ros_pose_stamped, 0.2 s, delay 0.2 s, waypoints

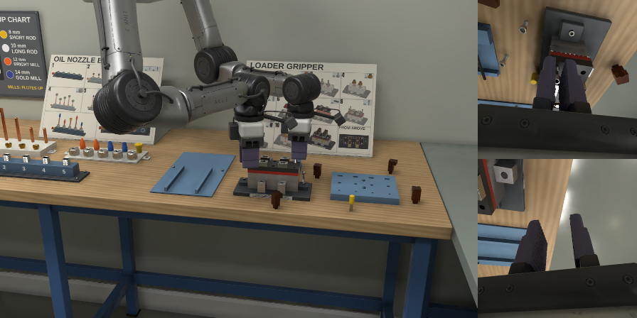R 310 -155 125, 0 -1 -100, 32 -95 1, 30. L 421 -28 102, 0 0 -100, -1 -100 0, 9. Base. Camera 500 -1310 573, -17 92 -36, 98 18 0
right_pose: {position: {x: 0.3097, y: -0.1551, z: 0.1251}, orientation: {x: 0.986, y: 0.164, z: 0.000, w: 0.004}}
right_gripper: {position: 0.0299}
left_pose: {position: {x: 0.4215, y: -0.0276, z: 0.1022}, orientation: {x: 1.000, y: -0.006, z: 0.001, w: 0.001}}
left_gripper: {position: 0.0089}
base: {forward: 0.0000, left: 0.0000, turn_left: 0.000}

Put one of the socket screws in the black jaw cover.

right_pose: {position: {x: 0.3098, y: -0.1551, z: 0.1251}, orientation: {x: 0.988, y: 0.156, z: 0.000, w: 0.003}}
left_pose: {position: {x: 0.4214, y: -0.0275, z: 0.0914}, orientation: {x: 1.000, y: -0.010, z: 0.000, w: 0.000}}
left_gripper: {position: 0.0004}
